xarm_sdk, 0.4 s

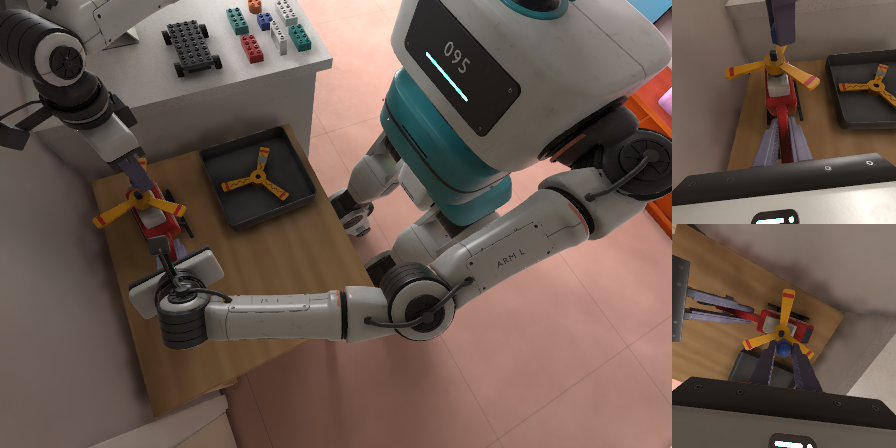R 606 -177 171, 0 0 -100, 25 -97 0, 29. L 618 -70 68, 4 -70 -71, -100 -5 0, 18. Base. Camera 523 232 721, -30 -28 -91, -85 50 13
right.set_servo_cartesian([605.9, -176.5, 170.9, 179.8, -0.1, 14.4])
right.set_gripper_position(191)
left.set_servo_cartesian([618.4, -69.9, 67.9, 179.9, -44.7, -86.8])
left.set_gripper_position(118)
base.move(0.0, 0.0, 0.0)

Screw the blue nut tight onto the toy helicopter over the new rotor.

right.set_servo_cartesian([606.8, -175.3, 170.4, 180.1, 0.2, 14.4])
right.set_gripper_position(0)
left.set_servo_cartesian([618.8, -69.8, 68.3, 180.0, -44.9, -86.9])
left.set_gripper_position(0)
base.move(-0.1, 0.0, 0.0)
